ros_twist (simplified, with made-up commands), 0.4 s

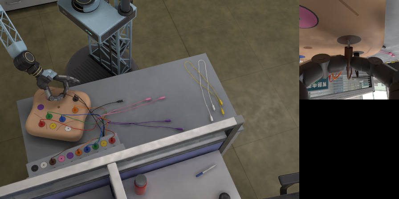R 502 287 109, -22 70 -68, -97 -22 8, 4, tips 0 -16 157, 30 96 176, 0 12 160, -30 96 175. Base. Camera 952 1186 1811, -39 -28 -88, -67 74 6

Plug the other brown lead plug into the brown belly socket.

twist: {linear: {x: 0.005, y: -0.039, z: 0.009}, angular: {x: -0.22, y: -0.05, z: 0.02}}
gripper: {position: 0.000}
thumb: {thumb_x: 0.000, thumb_y: -0.003, thumb_z: 0.003}
index: {index_x: 0.000, index_y: 0.000, index_z: 0.000}
middle: {middle_x: 0.000, middle_y: 0.008, middle_z: 0.004}
ring: {ring_x: 0.000, ring_y: -0.003, ring_z: 0.003}
cmd_vel: {linear: {x: 0.000, y: 0.000}, angular: {z: 0.000}}
